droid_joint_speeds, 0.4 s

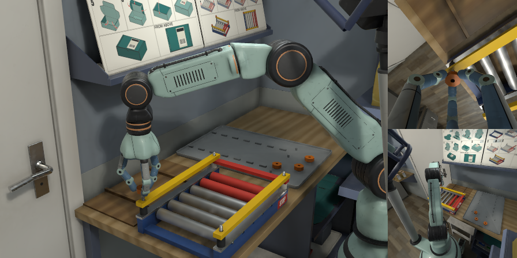R joints -30 28 68 -6 75 -164, 496 275 980, 0 0 -100, -97 -25 0, 26, tips 0 -21 147, 18 10 146, -19 11 146. Torso joints 166. Base. Camera -49 1118 1527, 40 -84 -37, -90 -43 -1

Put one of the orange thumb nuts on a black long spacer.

[0.01, -0.01, 0.10, 0.01, -0.12, 0.01, 0.92, 0.000, 0.000, 0.000, 0.000, 0.000, 0.000, 0.000, 0.000, 0.000, 0.000, 0.000, 0.000, 0.000]
